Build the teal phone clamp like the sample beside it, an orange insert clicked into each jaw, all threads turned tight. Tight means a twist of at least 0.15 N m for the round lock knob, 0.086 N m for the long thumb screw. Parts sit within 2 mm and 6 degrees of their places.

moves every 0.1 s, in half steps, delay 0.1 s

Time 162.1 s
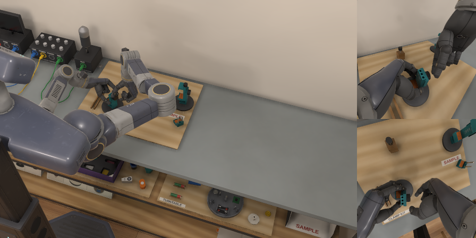C550 R447827551433573484570568521019t515523624i515570625m506544574r490540566l479539559e496754484 L439839559552573455436499423028t515476624i523434625m506432625r490457556l478458551e376813488

R492494500529468471500
R492496498531470471500
R490496498535476468500 Lt500480495i499511496m500510496
R490496498537480468500e492470506
R488498497539480470500e490478508
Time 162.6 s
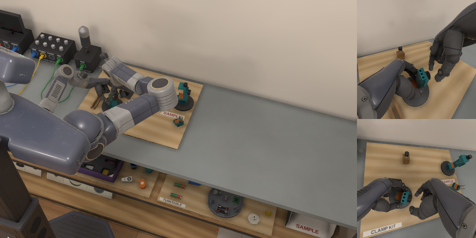C550 R446827552462592494574535558019t515523624i515570625m506544574r490540566l479539559e496747484 L439839559552573455436499423027t515476624i524434625m506432625r490457556l478458551e376813488

R488498497541480470500e492494508
R490500496539482470500e492510510
R490508500533484475500e491518514
R490516504527488481500e489524517
R492518506516492489500e491522512
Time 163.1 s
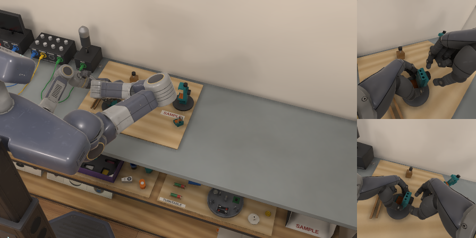C550 R444828552487596523565491575019t515523624i515570625m506544574r490540566l479539559e494745486 L439839559552573455436499423028t515476624i524434624m506432625r490457556l478458551e376813488

R496516504
R498508502
hold
hold
hold
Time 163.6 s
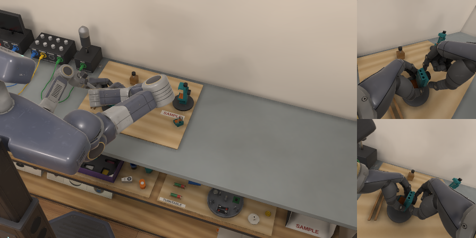C550 R444831554490595529562483577019t515523624i515570625m506544574r490540566l479539559e492749488 L439839559552573455436499423028t515476624i524434624m506432625r490457556l478458551e376813488

hold
hold
R500498500
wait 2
R498498498
hold
Rt500504500i500496500
Rt500505500i500495500
R498500500500502500500i500495500
Rt500504500i500495500
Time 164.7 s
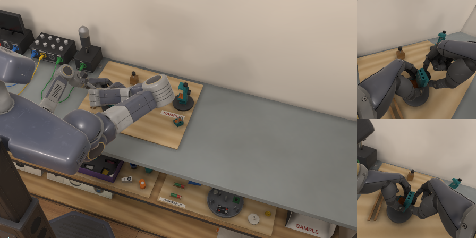C550 R444831554490595529562483577016t515526624i515568626m506544574r490540566l479539559e493749488 L439839559552573455436499423028t515476624i524434624m506432625r490457556l478458551e376813488

Rt500504500i500495500
Rt500505499i500494498
Rt502516495i503483494m500500497r500500498l500501498
R500500500490500508500t503527489i505473488r500500497l500500497
R502500502477500517500t503529488i505471487m500500497r500500497l501500497
R504498504469500525500t503530488i505470487m500500497r500500497l501501497
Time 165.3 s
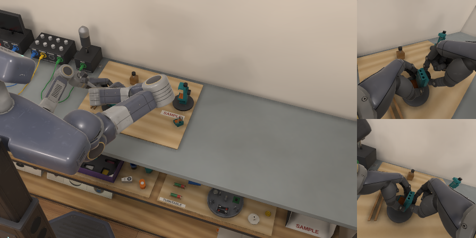C550 R444831554488596526563487576009t515530624i516563625m506544572r490540564l479539558e493748487 L439839559552573455436499423028t515476624i524434624m506432625r490457556l478458551e376813488

R504500504463500530500m500500497r500500497l501501498e507472488
R504500504461500532500i504472487m500500497r500500497l500500498
R504500504461500532500t504531487i505472488m500500497r500500497l500500498
R504498506461500532500
R504498506461500532500m500500497r500501497l500501498
